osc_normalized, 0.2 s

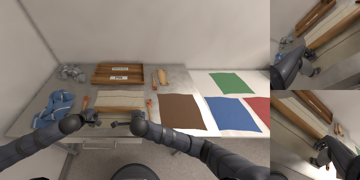R 397 1 882, 0 0 -100, 100 0 0, 36, tips 15 21 124, 21 72 125, 4 72 126, -12 73 121, -28 75 109. L 402 242 885, 0 0 -100, -100 0 0, 36, tips 15 -21 124, 21 -72 125, 4 -72 125, -12 -73 122, -27 -75 109. Base. Head 0 49. Camera 128 0 1478, 66 0 -75, 0 -100 0

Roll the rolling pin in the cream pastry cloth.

[0.000, 0.001, -0.006, 0.000, 0.000, 0.000, 0.24, 0.000, 0.000, 0.000, 0.000, 0.000, 0.000, 0.000, 0.000, 0.000, 0.000, 0.000, 0.000, 0.000, 0.000, 0.000, 0.005, -0.003, -0.025, 0.000, 0.000, 0.000, 0.25, 0.000, 0.000, 0.000, 0.000, 0.000, 0.000, 0.000, 0.000, 0.000, 0.000, 0.000, 0.000, 0.000, 0.000, 0.000, 0.000, 0.000, 0.000, 0.000, 0.000]
